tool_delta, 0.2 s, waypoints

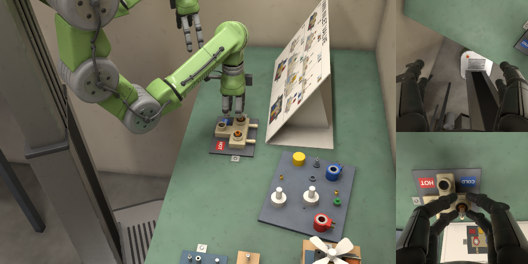R 35 836 957, 0 100 0, 20 0 98, 13, tips 18 -15 146, 18 14 146, -18 14 147, -18 -14 147. L -90 718 1208, 0 100 0, 25 0 -97, 126, tips 18 74 147, 18 -74 147, -18 -74 147, -18 74 147. Base. Camera 908, -6 69 72, 100 9 0

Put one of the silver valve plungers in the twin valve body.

R500499500500500500504t500498500i500502500m500502500r500498500 L500501500500500500500 B500500500
